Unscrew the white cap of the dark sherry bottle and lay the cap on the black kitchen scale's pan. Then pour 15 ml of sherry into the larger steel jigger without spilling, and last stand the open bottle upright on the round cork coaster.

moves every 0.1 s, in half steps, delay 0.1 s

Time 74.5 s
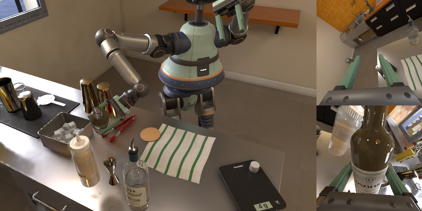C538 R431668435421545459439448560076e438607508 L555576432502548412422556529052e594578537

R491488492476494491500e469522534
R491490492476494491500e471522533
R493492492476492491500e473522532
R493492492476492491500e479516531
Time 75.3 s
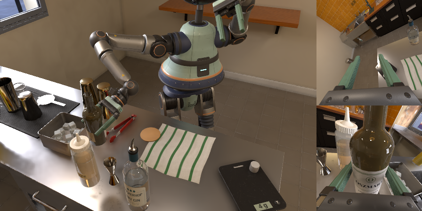C538 R425669431434535433426485565076e429613521 L555576432502548412422556529052e593579537

R483500499480492490500e500480519
R484500501482492491500e501482516
R486500503487494494500e500488513
R490498501490496497500e500492506
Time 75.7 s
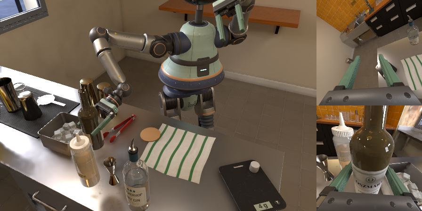C538 R422671431440530426422497563076e429610525 L555576432502548412422556529052e593579537

hold
R499496503
R501494502500498500500
hold
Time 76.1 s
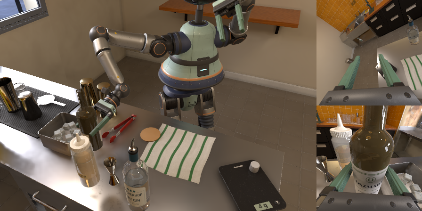C538 R421671431441529425421499562076e429609525 L555576432502548412422556529052e594578537

R503492501498500501500
hold
hold
R503494503
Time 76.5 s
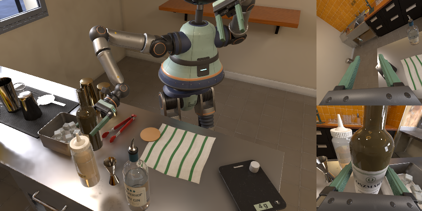C538 R421671431441529425421499562076e429609525 L555576432502548412422556529052e594578537

R507492502503502501500
R513490502508504504500
R518488502511506507500
R520486504516508509500
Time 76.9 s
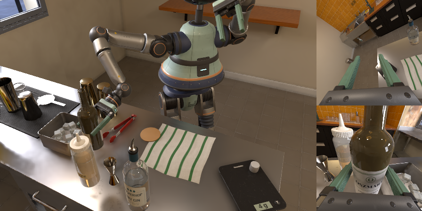C538 R424670431437532429424492564076e429610524 L555576432502548412422556529052e594578537

R520484504520508510500
R520484504525510511500
R521486506527510512500
R518488509527508512500
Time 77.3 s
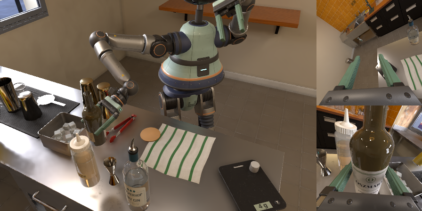C538 R427668432430538440430474566076e429616519 L555576432502548412422556529052e594578537

R515490512530508513500
R515490512530508513500
R517494511530508513500e534470457
R518496511530508513500
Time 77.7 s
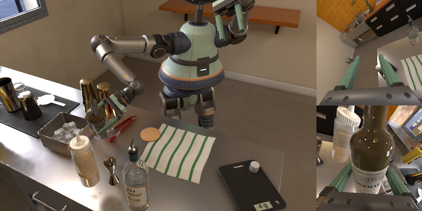C538 R430668435422544455438452562076e433614512 L555576432502548412422556529052e594578537

R517500513532508512500
R515498512530506513500
R513498514532508514500
R510498516532508514500
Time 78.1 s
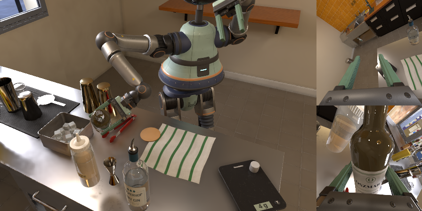C538 R433669437415544471447433552076e443607502 L555576433502548412422556529052e593578537

R507500514530506515500
R505506513530504515500
R503512509532502512500
R502514506529500509500
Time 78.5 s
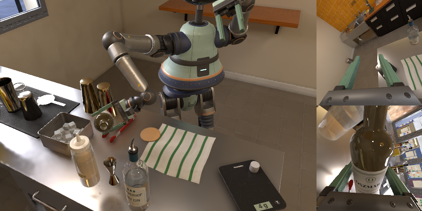C538 R433672440410540486457416533076e451605495 L555576432502548412422556529052e593578537

R502514506526500508500
R500514506523500507500
R501512504523498507500
R501512504521498506500
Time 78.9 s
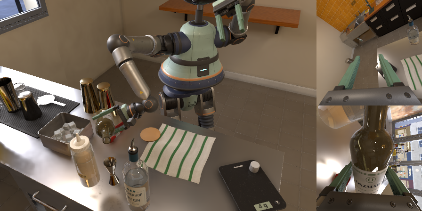C538 R433675441408538492461410520076e456607491 L555576432502548412422556529052e593578537

R502512506519500506500
R500510506516500505500
R499506503514500504500
R501502502512500504500
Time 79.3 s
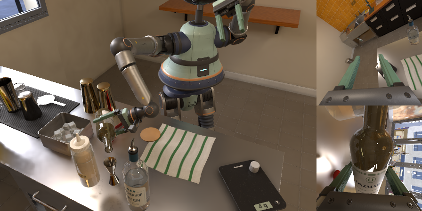C538 R433678441407536496464407508076e459609488 L555576432502548412422556529052e593578537

R503498503510500503500
R503496503510500503500
R501494502507500502500
R501492502505500502500
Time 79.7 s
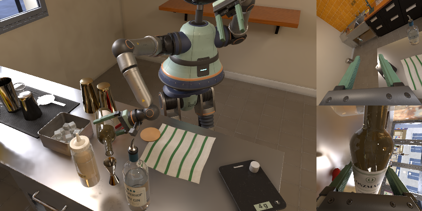C538 R433679441406534499466406502076e461610487 L555576432502548412422556529052e593578537

R501490502
R503488501504500501500
R503488501504500501500
hold
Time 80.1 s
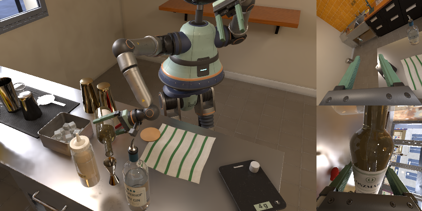C538 R433678441406534500466406500076e461609487 L555576432502548412422556529052e593578537

R501492502
hold
hold
hold
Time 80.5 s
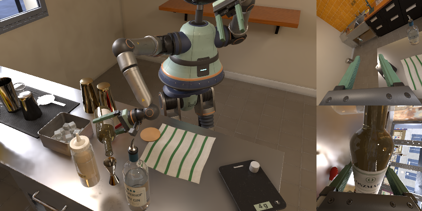C538 R433677441406534499466406500076e461609487 L555576432502548412422556529052e593578537

hold
hold
hold
hold
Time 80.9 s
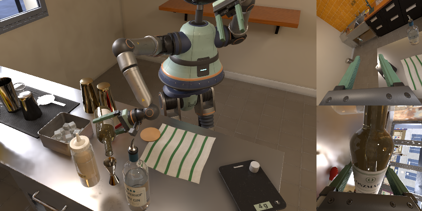C538 R433678441406534499466406500076e461609487 L555576432502548412422556529052e593578537

hold
hold
hold
hold
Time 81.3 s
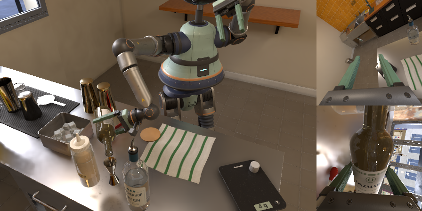C538 R433678441406534500466406500076e461609487 L555576432502548412422556529052e593578537

hold
hold
hold
hold
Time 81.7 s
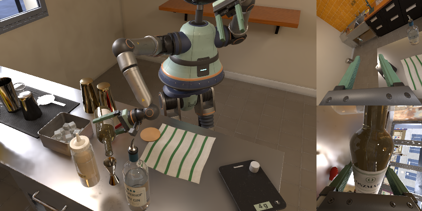C538 R433678441406534499466406500076e461609487 L555576432502548412422556529052e593578537

hold
hold
hold
hold
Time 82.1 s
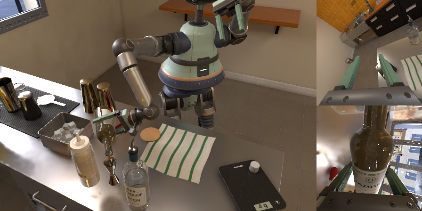C538 R433678441406534499466406500076e461609487 L555576432502548412422556529052e593578537

hold
hold
hold
hold
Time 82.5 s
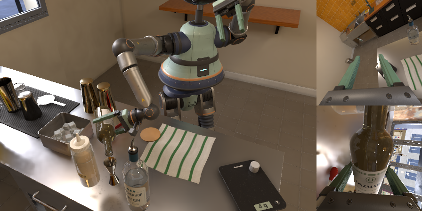C538 R433678441406534499466406500076e461609487 L555576432502548412422556529052e593578537

hold
hold
hold
hold
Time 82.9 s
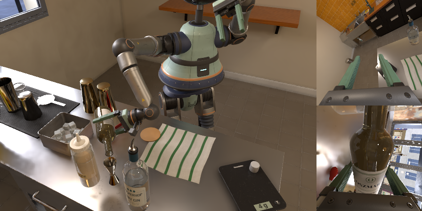C538 R433678441406534499466406500076e461609487 L555576432502548412422556529052e593578537

hold
hold
hold
hold
